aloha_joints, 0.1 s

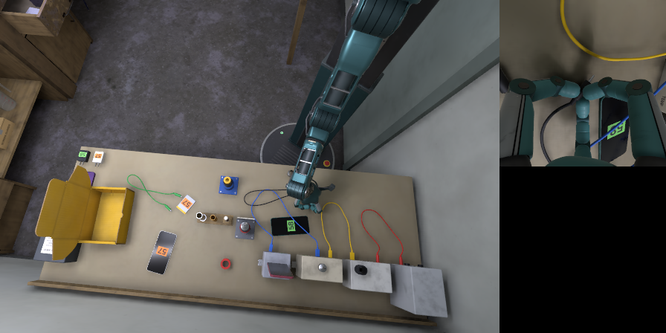R joints -16 14 65 24 -105 -4, 402 203 10, 15 47 -87, 96 15 25, 8, tips 0 -13 136, 8 5 134, -12 7 136. Torso joints 817. Base. Camera 688 71 1072, -24 -17 -95, -61 80 1
[-0.285, 0.250, 1.141, 0.422, -1.824, -0.070, 0.05, 0.000, -0.013, 0.136, 0.008, 0.005, 0.134, -0.012, 0.007, 0.136, 0.817, 0.000, 0.000, 0.000]

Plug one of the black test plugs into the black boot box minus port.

[-0.284, 0.237, 1.215, 0.432, -1.880, -0.043, 0.00, 0.000, -0.010, 0.134, 0.009, 0.005, 0.135, -0.008, 0.005, 0.134, 0.817, 0.000, 0.000, -0.001]
